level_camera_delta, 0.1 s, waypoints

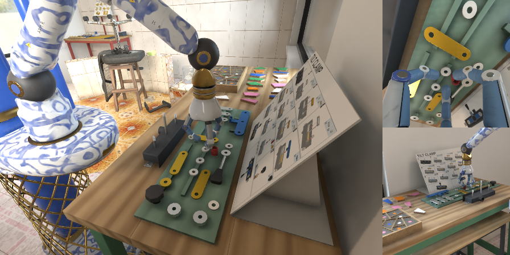R 24 352 490, 0 100 -1, 93 0 -36, 29, tips 0 -22 133, 19 11 133, -19 11 133. Base. Camera 1246, -3 52 85, 100 6 0

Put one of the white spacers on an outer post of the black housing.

R499512499500499500500t500500500i500501500m501500500 B500500500
